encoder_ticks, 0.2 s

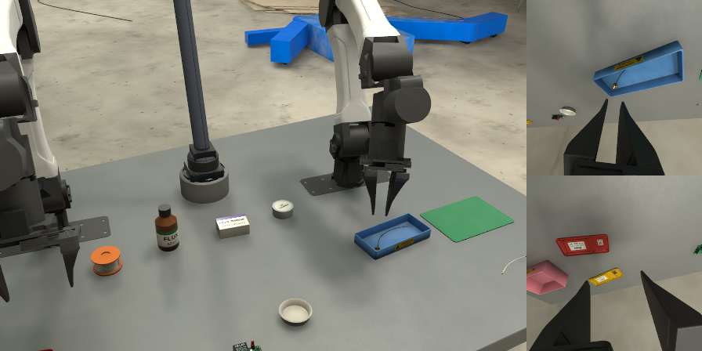R joints 0 -10 113 53 89 0, 343 -298 123, 39 1 -92, -1 100 1, 75. L joints 10 -30 140 42 81 -17, 268 250 69, 43 -23 -87, 49 87 1, 19. Camera 928 -196 593, -81 28 -51, 33 94 0
2050,1939,3337,2654,3066,2045,75,2163,1701,3646,2528,2975,1853,19

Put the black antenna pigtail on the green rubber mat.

2050,1939,3337,2654,3066,2045,75,2164,1726,3649,2516,2974,1840,19
